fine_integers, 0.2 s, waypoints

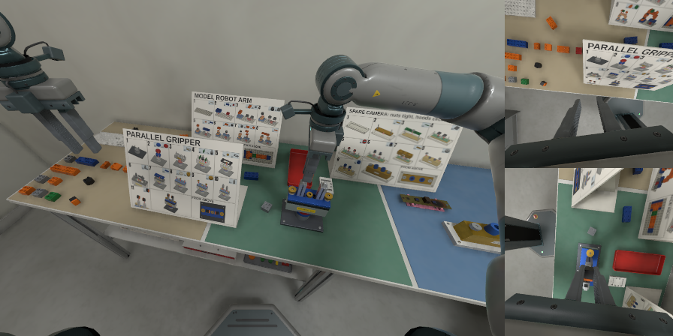R 479 -158 225, 0 -1 -100, 97 -23 0, 20. L 500 440 306, 0 0 -100, 5 -100 0, 38. Base. Head 0 46. Camera 136 1 608, 69 0 -72, 0 -100 0
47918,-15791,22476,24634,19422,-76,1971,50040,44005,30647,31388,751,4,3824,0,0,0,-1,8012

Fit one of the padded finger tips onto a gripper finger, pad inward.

47934,-15296,22060,24688,19356,-78,49,50033,43998,30651,31402,751,9,3824,1,12,3,-7,8014
